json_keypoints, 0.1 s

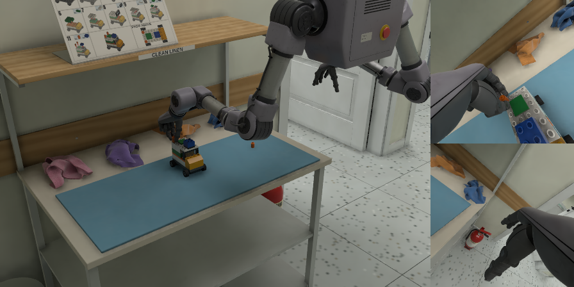R 330 -310 238, 0 0 -100, 100 0 0, 96, tips 15 -12 123, 26 105 124, 5 106 125, -16 106 122, -40 102 103. L 501 360 130, -1 0 -100, -100 3 1, 9, tips 15 -34 124, 21 -57 125, 5 -58 124, -12 -43 56, -27 -37 54. Base. Camera -940 1237 935, 72 -54 -44, -60 -80 -1
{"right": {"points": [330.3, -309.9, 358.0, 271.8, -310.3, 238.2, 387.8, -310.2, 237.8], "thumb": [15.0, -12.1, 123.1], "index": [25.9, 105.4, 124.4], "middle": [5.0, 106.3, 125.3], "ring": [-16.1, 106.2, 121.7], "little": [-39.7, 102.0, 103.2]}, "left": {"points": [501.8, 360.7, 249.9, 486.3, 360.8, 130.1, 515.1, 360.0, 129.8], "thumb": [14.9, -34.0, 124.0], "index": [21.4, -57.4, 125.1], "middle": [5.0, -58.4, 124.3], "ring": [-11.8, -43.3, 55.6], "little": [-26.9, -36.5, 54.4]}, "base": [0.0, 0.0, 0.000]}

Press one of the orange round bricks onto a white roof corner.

{"right": {"points": [330.3, -310.0, 358.1, 271.8, -310.5, 238.3, 387.8, -310.3, 237.9]}, "left": {"points": [501.9, 360.6, 249.7, 491.0, 360.7, 129.8, 511.0, 360.2, 129.6], "thumb": [15.3, -39.8, 121.8], "index": [21.4, -52.4, 123.5], "middle": [5.0, -55.9, 122.9], "ring": [-11.6, -43.3, 55.6], "little": [-27.3, -37.3, 53.8]}, "base": [0.0, 0.1, 0.000]}
